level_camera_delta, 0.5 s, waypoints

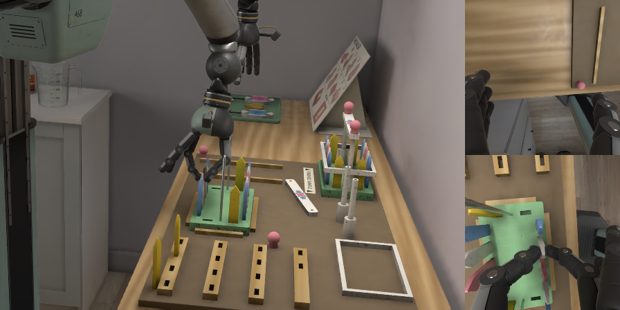R -29 517 1388, -13 96 -26, -99 -10 10, 3, tips 0 -11 145, 23 85 142, 0 10 147, -23 78 145. L 57 403 1909, 0 100 0, -24 0 -97, 126, tips 0 76 145, 23 -74 147, 0 -74 147, -23 -74 147. Base. Camera 631, 2 32 95, 100 -7 0

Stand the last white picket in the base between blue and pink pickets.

R500476499500500500520t500489500i500511492m500510500r500514493 L500500500500500500500 B500500500
